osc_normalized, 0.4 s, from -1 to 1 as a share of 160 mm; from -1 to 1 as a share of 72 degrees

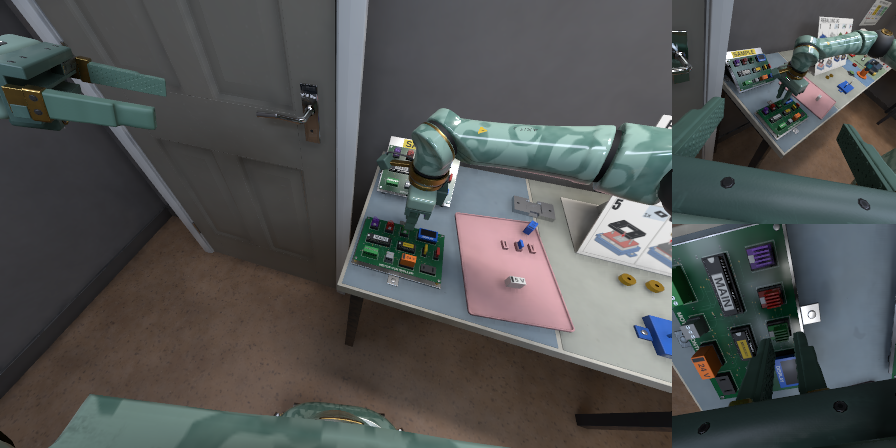R 527 -125 65, 0 0 -100, 98 -19 0, 20. L 418 247 373, 38 -85 -37, -87 -46 16, 110. Base. Camera 153 8 513, 61 6 -79, 10 -100 0

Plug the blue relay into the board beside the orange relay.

[0.056, -0.430, 0.012, 0.000, -0.002, 0.189, 0.53, 0.000, 0.000, 0.000, 0.000, 0.000, 0.000, -1.00, 0.000, 0.000, 0.000]
